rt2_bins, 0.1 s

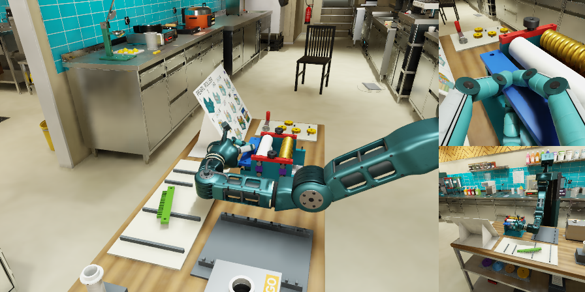R 605 -1 124, -7 -98 -18, -86 15 -49, 4, tips 0 -6 152, 7 4 152, -15 9 152. Base. Camera 69 715 603, 60 -65 -47, -74 -67 -3

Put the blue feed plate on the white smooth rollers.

0 128 128 126 128 128 128 255 128 128 128 128 128 128 128 128 128 128 128 128
